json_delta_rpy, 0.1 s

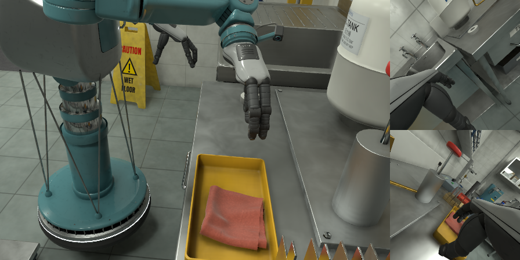R 549 -521 950, 11 -24 -97, 10 -96 25, 69, tips 15 5 124, 21 89 125, 4 89 125. L 345 -35 863, 0 0 -100, -100 0 0, 96, tips 15 12 123, 21 -106 124, 4 -106 125. Camera 474 -1013 1241, -5 84 -54, 100 8 4

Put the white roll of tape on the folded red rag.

{"right": {"position": {"x": 1.2, "y": 11.2, "z": 0.3}, "rotation": {"roll": 0.5, "pitch": 0.7, "yaw": 3.8}, "grip": 0.78}}
